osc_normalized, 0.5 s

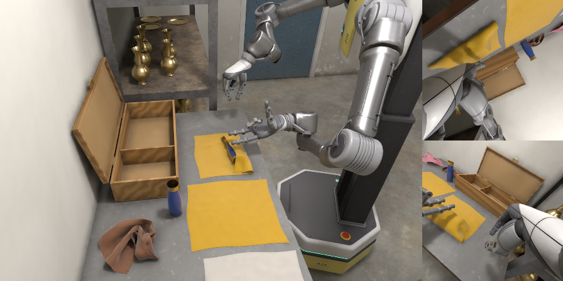R 514 134 133, -2 19 -98, 85 53 9, 7, tips 16 34 134, 16 68 135, 7 47 80, -11 44 71. L 430 341 170, 67 37 65, -65 -14 75, 104, tips 6 30 124, 28 -155 105, 6 -38 78, -20 -157 105. Base. Camera 365 1200 742, 18 -77 -61, -98 -22 0

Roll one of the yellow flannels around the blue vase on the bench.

[0.000, 0.000, 0.000, 0.000, 0.000, 0.000, 0.86, 0.000, 0.000, 0.000, 0.000, 0.000, 0.000, 0.000, 0.000, 0.000, 0.000, 0.000, 0.000, 0.014, -0.066, -0.036, 0.181, 0.065, -0.034, -1.00, 0.000, 0.000, 0.000, 0.000, 0.000, 0.000, 0.000, 0.000, 0.000, 0.000, 0.000, 0.000, 0.000, 0.000, 0.000]
